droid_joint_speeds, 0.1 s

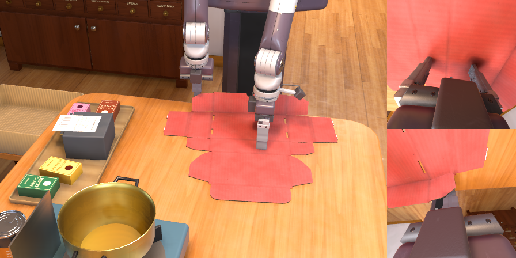R joints -4 44 36 92 0 20 1, 360 -169 50, -20 -1 -98, 4 -100 0, 0. L joints -19 68 19 63 0 30 -74, 508 34 15, 0 0 -100, -100 6 0, 94. Torso joints 750. Base. Camera 1646 -14 789, -82 -11 -56, -13 99 -1

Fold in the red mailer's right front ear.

[0.02, 0.18, -0.19, -0.31, -0.01, 0.32, -0.01, 1.00, 0.00, -0.01, 0.00, 0.01, 0.00, 0.00, 0.00, 0.00, 0.000, 0.000, 0.000, 0.00]
